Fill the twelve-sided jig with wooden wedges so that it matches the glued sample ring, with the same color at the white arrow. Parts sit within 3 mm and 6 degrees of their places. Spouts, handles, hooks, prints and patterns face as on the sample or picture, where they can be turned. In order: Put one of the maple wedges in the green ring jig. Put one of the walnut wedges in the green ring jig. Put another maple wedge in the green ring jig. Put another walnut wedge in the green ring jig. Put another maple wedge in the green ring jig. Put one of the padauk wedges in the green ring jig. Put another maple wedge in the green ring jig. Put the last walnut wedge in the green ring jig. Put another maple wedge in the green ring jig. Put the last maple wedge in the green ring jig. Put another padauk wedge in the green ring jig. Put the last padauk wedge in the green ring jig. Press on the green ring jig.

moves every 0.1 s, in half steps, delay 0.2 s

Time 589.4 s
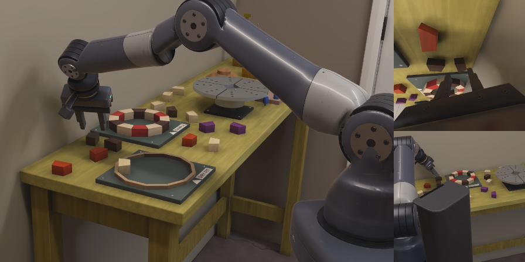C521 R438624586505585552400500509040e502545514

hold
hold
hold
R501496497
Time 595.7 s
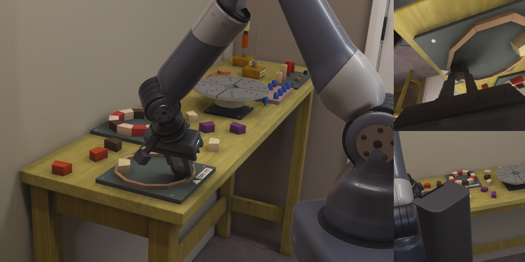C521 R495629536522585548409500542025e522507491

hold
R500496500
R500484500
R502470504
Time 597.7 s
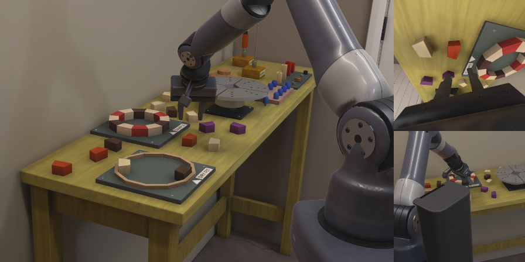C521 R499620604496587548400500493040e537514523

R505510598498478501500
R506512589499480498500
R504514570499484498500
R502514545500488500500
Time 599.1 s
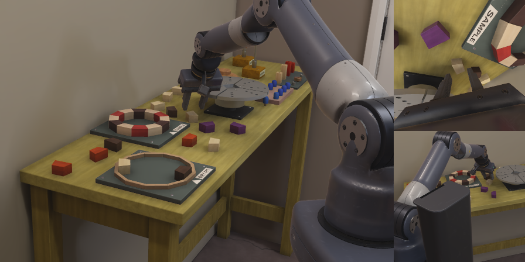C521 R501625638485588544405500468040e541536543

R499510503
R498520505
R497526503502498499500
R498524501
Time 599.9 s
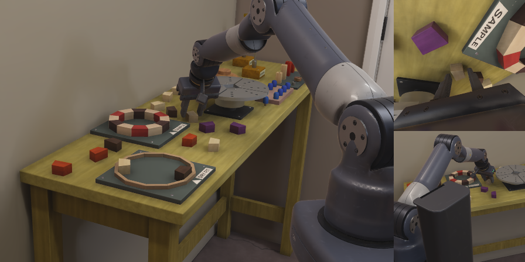C521 R500631639485588545406500467040e540541545

R499498498500500500481
hold
hold
hold
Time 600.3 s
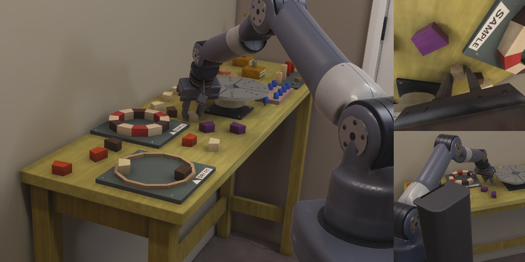C521 R500631639485588545406500467029e540541545

hold
R501498497500500500495
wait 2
R502482499
R500466496
R500456474501502502500
R498456449500504500500
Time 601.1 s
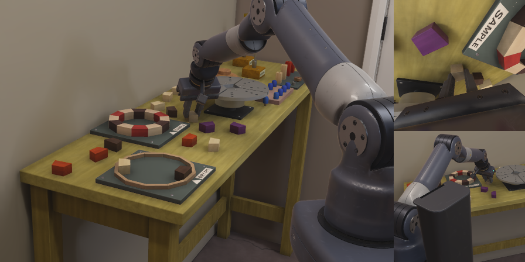C521 R500630639485588545406500467025e540540545

R497462423500506500500
R495474402500508500500
R496482390500508500500
R496488389498508501500
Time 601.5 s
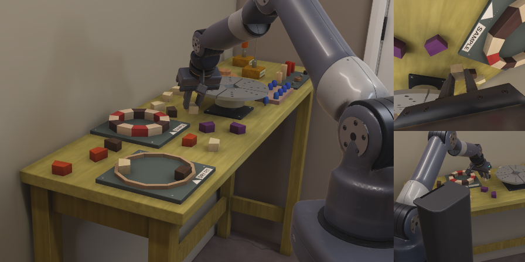C521 R500622629485588545405500470025e541528538

R496492390497508499500
R495494391499508498500
R496496389500508500500
R496498389498508501500
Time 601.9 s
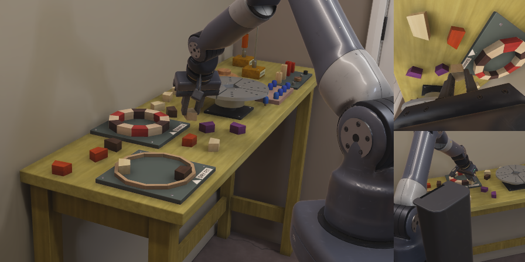C521 R499619605488588546403500475025e540513524

R496498389498508501500
R496498390500508500500
R496498389500508500500
R495500391498510501500
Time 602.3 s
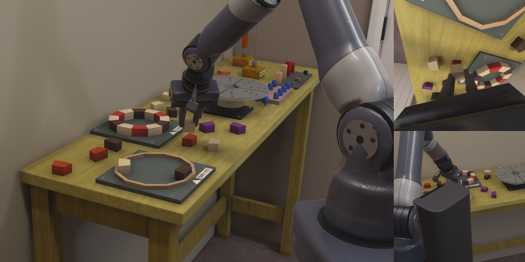C521 R497619581491588546402500481025e539505511

R494504396498510501500
R497506403499508498500
R499510426
R498514451498504501500
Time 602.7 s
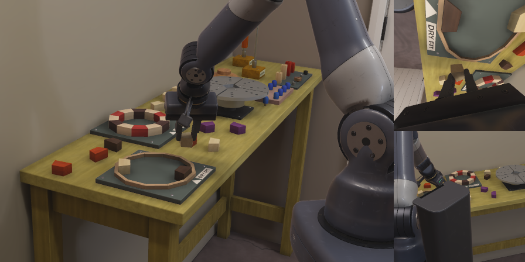C521 R496619557494588547401499488025e538499499

R500512474
hold
R501500502500500500500
hold
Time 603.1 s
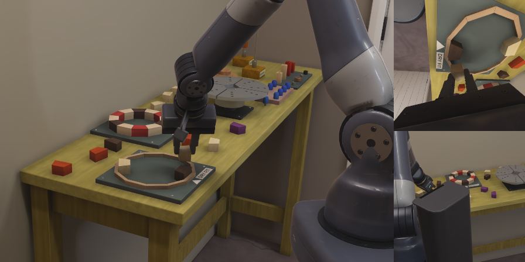C521 R496621545495588547400500491025e536498494

R500500500
R500512500
R502524499
R502528499
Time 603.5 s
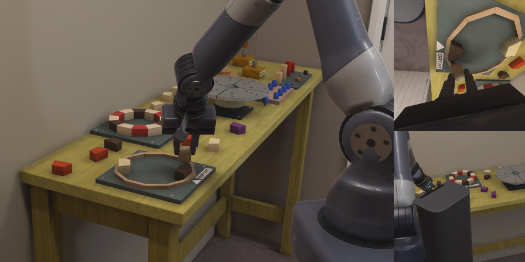C521 R496621545495588547400500491025e536499494

R503524497
R503518497
R505512496
R505508496
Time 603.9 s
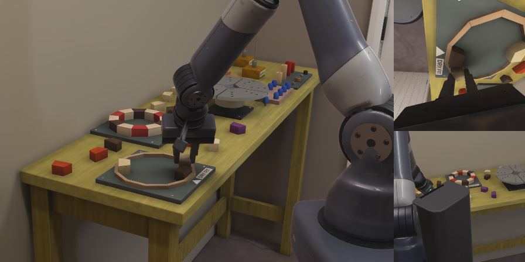C521 R496627545495588547400500491025e532501496

hold
R502500499
hold
hold
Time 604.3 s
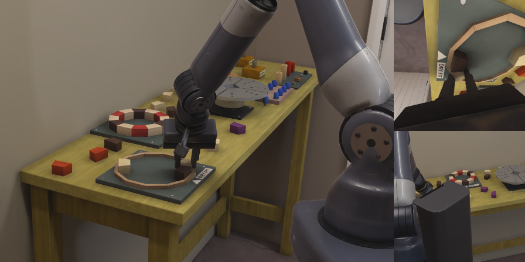C521 R496629544495588547400500491025e531502497

hold
hold
R501500502
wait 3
R502502499500500500515
hold
R500500500
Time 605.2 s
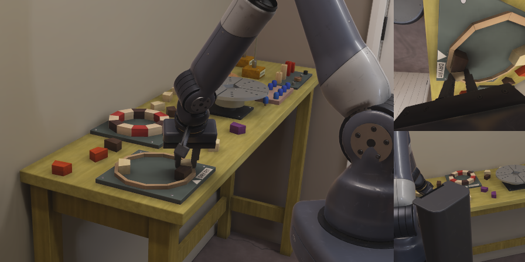C521 R497629545495588547400500491025e531502497

hold
R500490500
R502476499
R492462508500496500500
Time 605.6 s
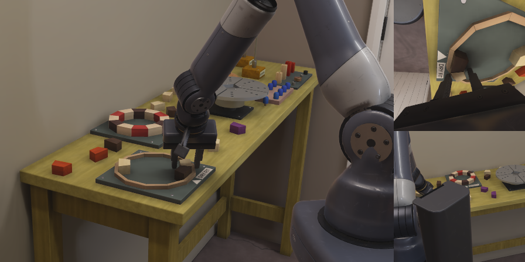C521 R497629545495588547400500491040e531502497

R477456518502486499500
R460464533502478499500
R443476544500470500500
R433488553501464502500
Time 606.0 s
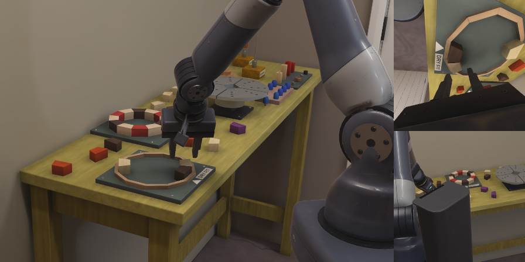C521 R495623546494588547401500488040e535499495

R432498555503462501500
R432502553503462501500
R432506553503462501500
R432508553503462501500
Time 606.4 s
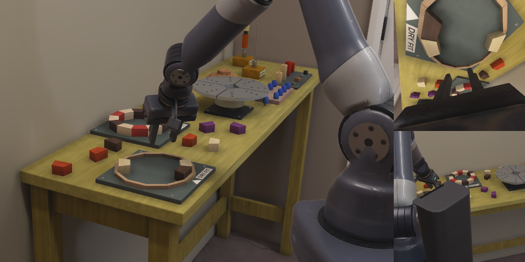C521 R483619556483588545406500465040e533502500

R432508553501462502500
R434508550501462502500
R438510548503462501500
R446514541503468501500
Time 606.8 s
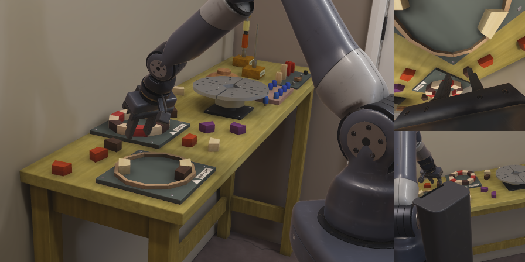C521 R465621569469587538422500438040e528510509

R461518530501478502500
R478516516501486502500
R493506505
hold
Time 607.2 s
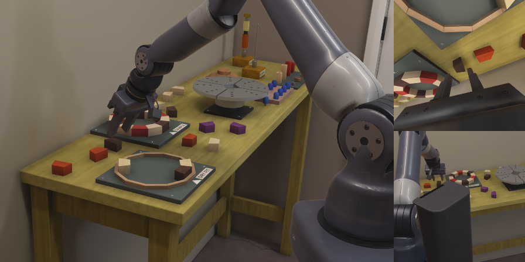C521 R453624579461587531438500422040e523519517

R502498499
hold
R500506500
R496516502
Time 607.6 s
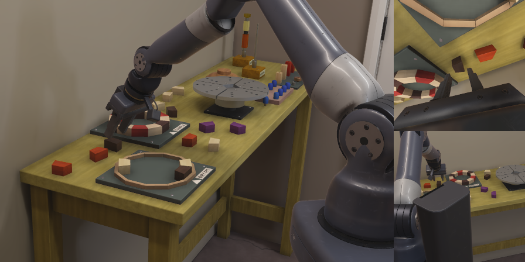C521 R452625580460586530440500420040e523521518

R494522502
R494522502
R498518501
R502512499
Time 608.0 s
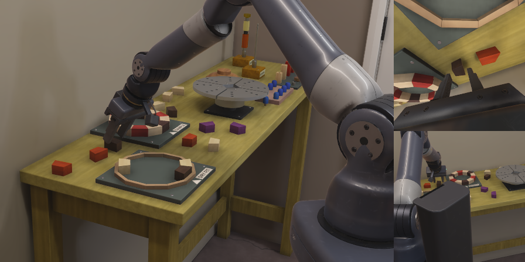C521 R451629580460586530440500420040e521523519

R502504499
hold
R502500499500500500481
hold
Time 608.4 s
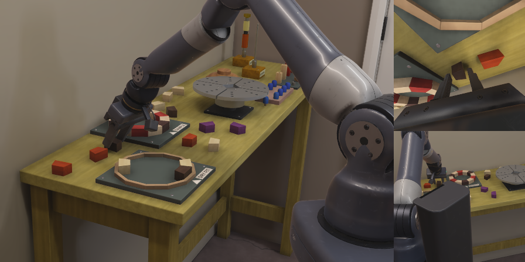C521 R451631581460586530440500420040e520525520

hold
hold
hold
hold
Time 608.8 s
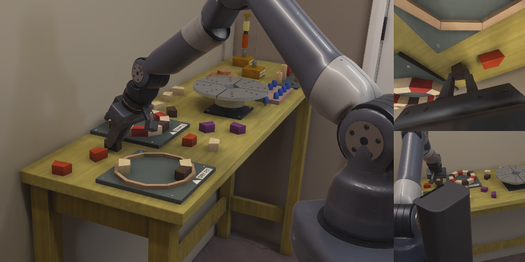C521 R451632581460586530440500420025e520525520

R501498497500500500495
hold
hold
R500498500
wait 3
R502482499
R503466497
R507454482500504500500
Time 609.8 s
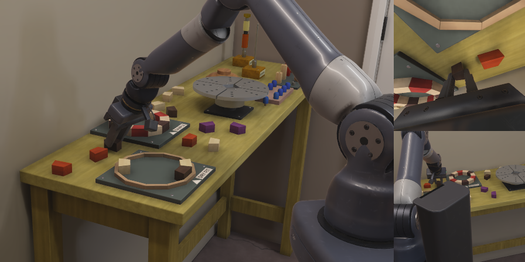C521 R451632581460586530440500420025e520525520

R512454462500508500500
R520458439500510500500
R526470419500514500500
R528482409500516500500
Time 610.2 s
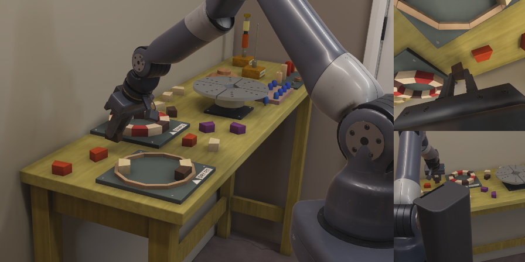C521 R452624578460586531438500421025e523518515

R529490407500518500500
R530494409500518500500
R531498406500518500500
R531502410500518500500
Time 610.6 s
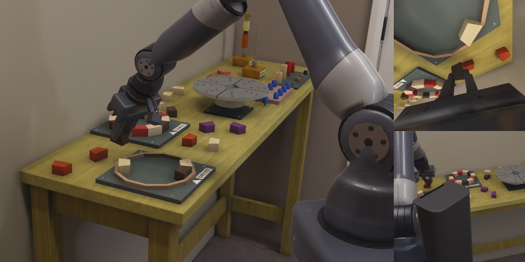C521 R457619560464586535430500428025e527508503

R528504418498516501500
R521510437497512499500
R513514460499508498500
R507510482500504500500
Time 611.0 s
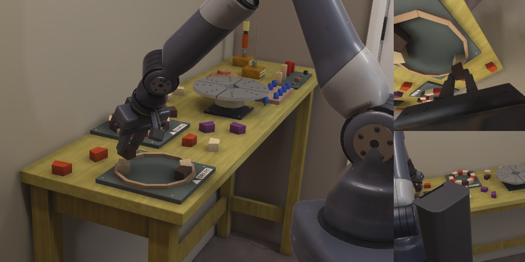C521 R464619538469586540421500439025e529502492

R504504494
hold
hold
R500512500
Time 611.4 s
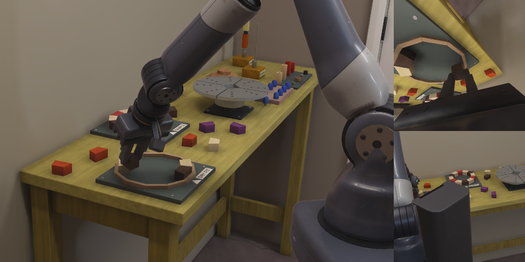C521 R466621533471586541419500442025e528502489

R501526502
R499528503498500501500
R498524501
R496516502500500500500
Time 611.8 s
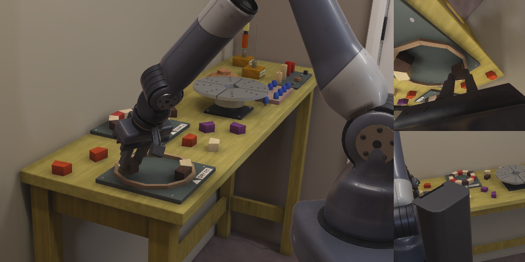C521 R466624533471586541419500442025e526503490

R496512500
R497506499
R500504500
R500502500
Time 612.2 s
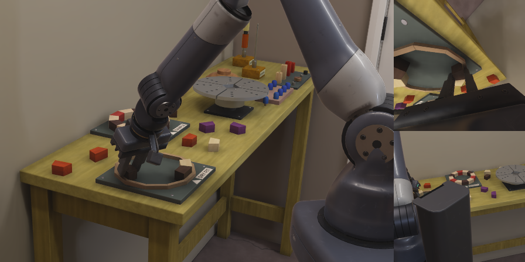C521 R465629533471587540419500442025e523506492

hold
hold
R500500500500500500515
hold
hold
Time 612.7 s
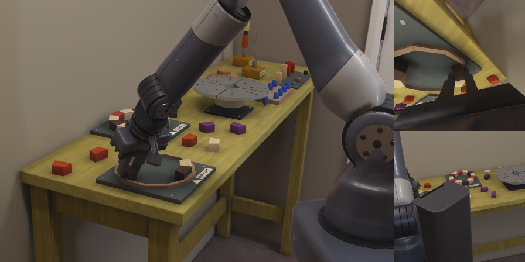C521 R465629533471587540419500442025e522506492

hold
hold
hold
R502490499
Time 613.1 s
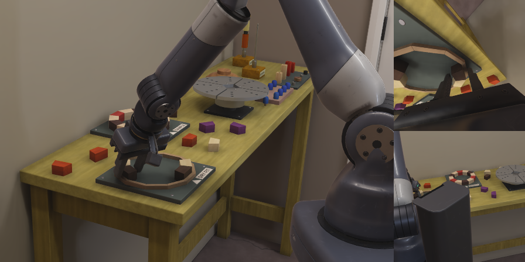C521 R465629533471587540419500442040e522507492

R502476499
R502456499
R500432500
R500418500
R502414499
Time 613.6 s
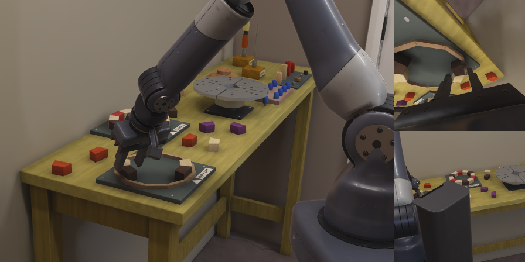C521 R465624533471587540419500442040e525504490

R502434499
R500468500
hold
hold
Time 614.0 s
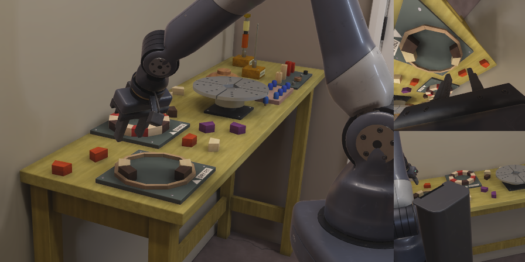C521 R465609533471587540419500442040e536496486

hold
B499498500
B497494500
B493487500
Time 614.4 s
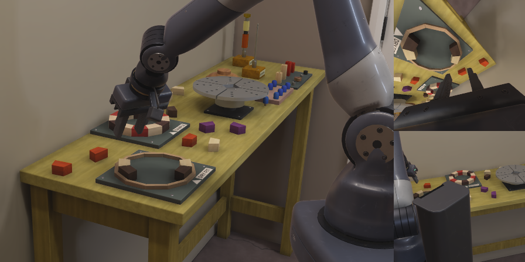C521 R465607533471587540419500442040e536496486

B489479500
B486472500
B484466500
B480461500
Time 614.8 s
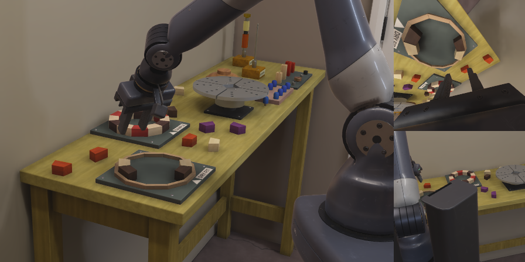C521 R467607538471587541419500442040e538496492

B477455500
B475451500
B473446500
B471443500
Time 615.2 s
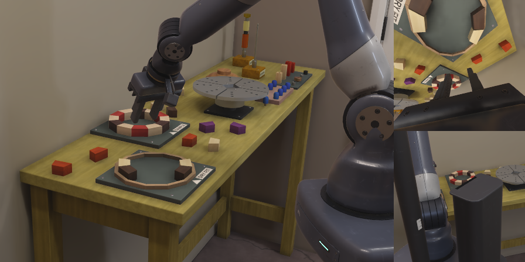C521 R472607560471587541419500442040e543496510

B470440500
B469439500
B469437500
B469438500
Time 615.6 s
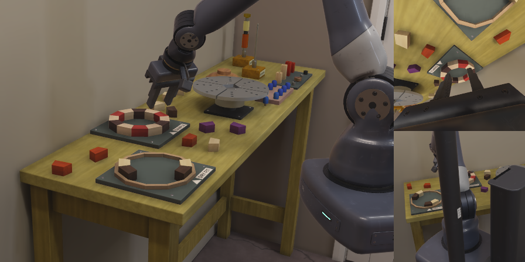C521 R480607588471587541419500442040e550496537

B469439500
B469439500
B471442500
B472444500
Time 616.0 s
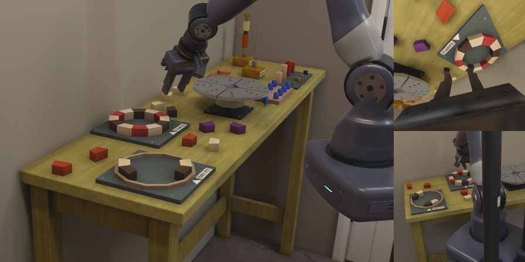C521 R488607618471587540419500442040e558496567

B473448500
B475452500
B479458500
B482463500
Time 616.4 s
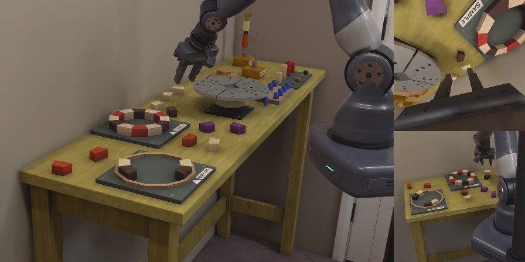C521 R495607644471587540419500442040e565496593

B484469500
B488476500
B491483500
B495490500
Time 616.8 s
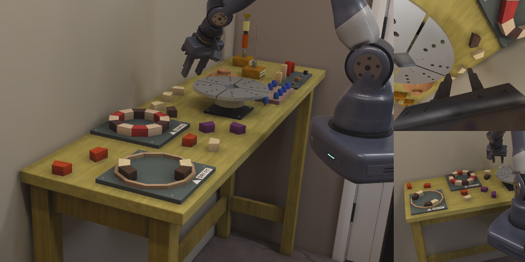C521 R499607661471587540419500442040e570496612

hold
hold
hold
hold
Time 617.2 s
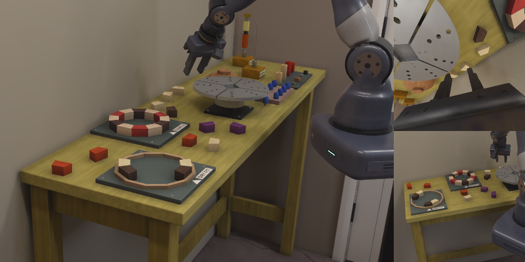C521 R500607665471587540419500442040e571496617

R501500502500498500500
R497500514500492500500
R495502528500486500500
R491510545497476499500
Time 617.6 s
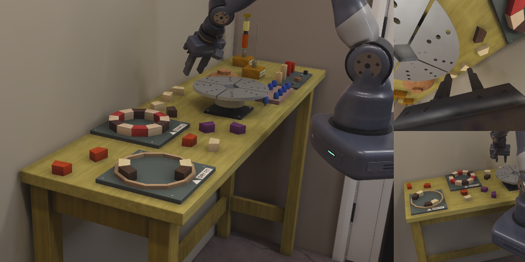C521 R500607664470587540419500441040e571496617

R487518556497470497500
R485522561499466498500
R486522558499466498500
R489522559499466498500
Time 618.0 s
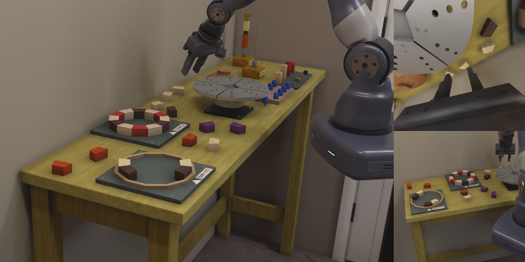C521 R497610675465588533432500427040e570499623

R487524560499464498500
R485526561499464498500
R486528558498466496500
R487530556501468497500
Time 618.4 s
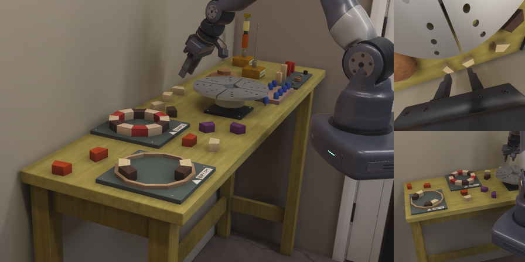C521 R495614687460588523450500413040e566505635

R489532550501470497500
R491534539499476498500
R494530527500484500500
R498516512
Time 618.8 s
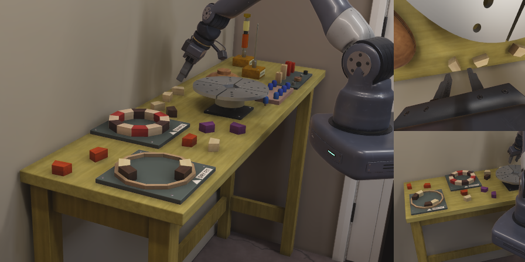C521 R491622701457590511475500403040e562515647

R501504502
hold
hold
hold
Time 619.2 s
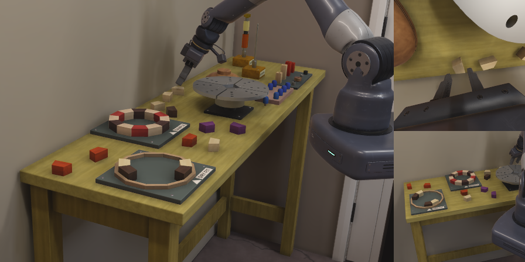C521 R491625703457590509479500402040e561519651

hold
hold
R501496497
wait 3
R498510501500498500500
R494522501
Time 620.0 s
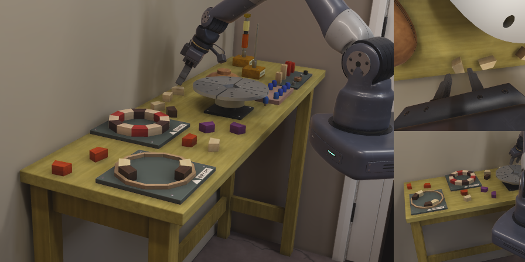C521 R490625703457590510479500402040e561519651

R494526501
R497522499
R500516500
R500508500
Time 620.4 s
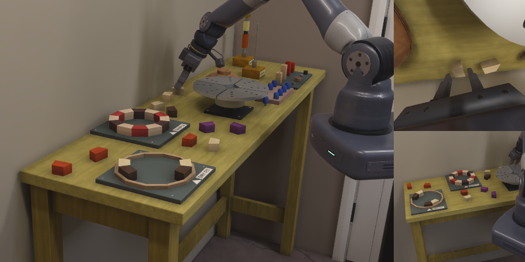C521 R489629703457590509480500402040e559522652

hold
hold
R502498499500498500481
hold
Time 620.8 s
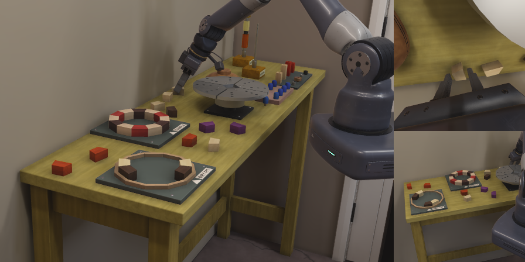C521 R489632703457590509480500402040e558523653

hold
hold
hold
R501498497500502500495
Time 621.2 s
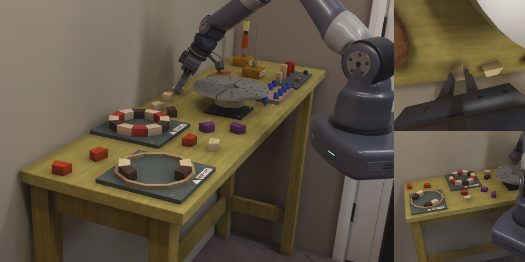C521 R489632703457590509481500402025e559523653

hold
hold
hold
R500484500
R500468496
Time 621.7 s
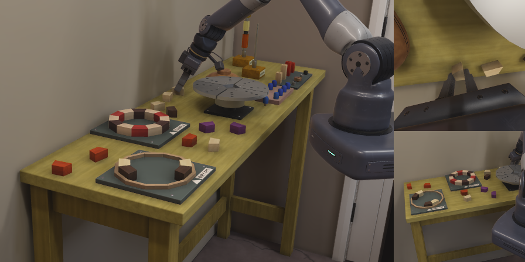C521 R489631703457590509480500402025e558523653

R500456476
R498454451
R493460423500502500500
R491468404500504500500
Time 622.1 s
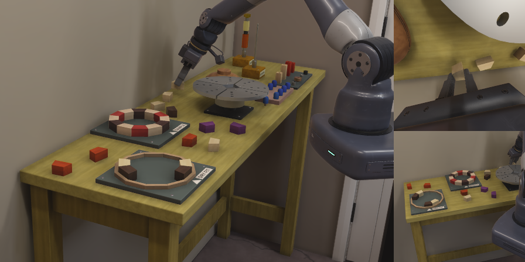C521 R489626701457590509480500402025e560519650

R492474395500504500500
R493478394500504500500
R493478392
R491480393499504498500
